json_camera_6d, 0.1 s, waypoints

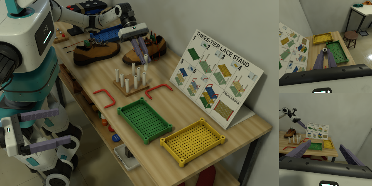R -253 103 961, 88 -16 44, 45 56 -70, 128. L 28 -143 1327, 39 91 -15, -87 32 -36, 16. Camera 979, -1 -77 -64
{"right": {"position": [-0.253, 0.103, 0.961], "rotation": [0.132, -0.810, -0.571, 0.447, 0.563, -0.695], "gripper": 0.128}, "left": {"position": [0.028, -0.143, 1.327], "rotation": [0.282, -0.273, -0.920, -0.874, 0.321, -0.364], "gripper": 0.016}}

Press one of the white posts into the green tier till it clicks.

{"right": {"position": [-0.253, 0.104, 0.961], "rotation": [0.133, -0.809, -0.572, 0.439, 0.566, -0.698], "gripper": 0.128}, "left": {"position": [0.031, -0.081, 1.282], "rotation": [0.259, -0.268, -0.928, -0.894, 0.298, -0.335], "gripper": 0.000}}
